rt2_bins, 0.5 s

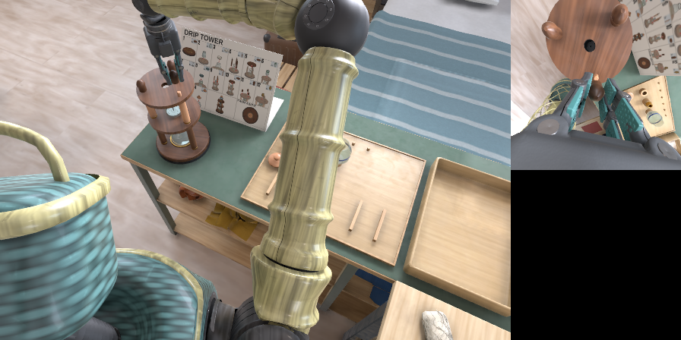R 770 61 390, -1 -1 -100, 37 -93 1, 24. Camera 1 -215 1065, 54 3 -84, 3 -100 -2

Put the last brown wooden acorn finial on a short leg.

0 128 129 105 128 128 128 255
